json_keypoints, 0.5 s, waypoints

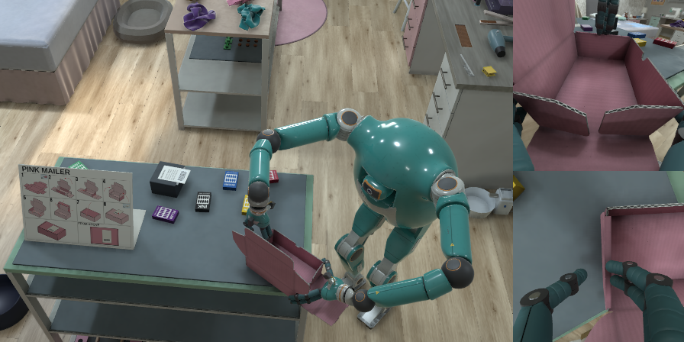R 607 -154 932, 5 4 -100, -16 99 3, 27, tips 0 -24 145, 12 17 143, -12 23 147. L 572 66 885, 17 -91 -39, -98 -19 3, 126, tips 0 98 129, 12 -98 131, -12 -96 132. Base. Camera 1340 680 2467, -45 -52 -73, -76 65 0
{"right": {"points": [601.0, -158.5, 1052.3, 610.4, -177.0, 931.8, 603.1, -131.0, 933.2], "thumb": [0.0, -23.6, 145.1], "index": [11.5, 17.4, 143.2], "middle": [-11.5, 22.9, 146.5]}, "left": {"points": [551.9, 175.0, 931.1, 500.3, 52.3, 886.4, 643.6, 80.2, 882.7], "thumb": [0.0, 97.9, 129.0], "index": [11.5, -98.0, 131.5], "middle": [-11.5, -96.1, 132.4]}, "base": [0.0, 0.0, 0.000]}

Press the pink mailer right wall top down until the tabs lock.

{"right": {"points": [601.6, -160.4, 1041.9, 611.9, -186.8, 921.8, 603.0, -130.3, 922.3], "thumb": [0.0, -23.5, 145.1], "index": [11.5, 39.6, 151.9], "middle": [-11.5, 23.1, 146.1]}, "left": {"points": [553.2, 179.3, 932.2, 501.4, 56.7, 887.4, 644.8, 84.5, 883.8], "thumb": [0.0, 98.0, 128.7], "index": [11.5, -98.2, 131.3], "middle": [-11.5, -97.2, 131.5]}}
